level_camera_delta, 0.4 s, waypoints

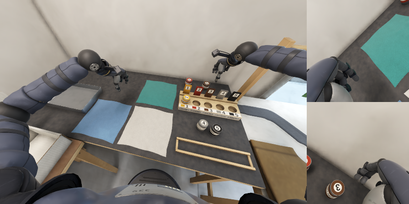R 389 377 538, 1 100 4, 25 -4 97, 66, tips 15 4 125, 24 85 125, 6 85 125, -10 40 66, -21 39 59. L -171 379 440, 0 100 0, -40 0 -92, 34, tips 15 -13 125, 15 -81 125, 6 -44 74, -10 -40 66, -22 -39 59. Base. Head 5 50. Camera 1392, 0 77 64, 100 0 0

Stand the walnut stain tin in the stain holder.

R495559539502498500499t500503500i500502500m500502501r500500500l500500501 L500500500500500500501t500500500i500500500m500500500r500500500l500500500 B500500500 E501500
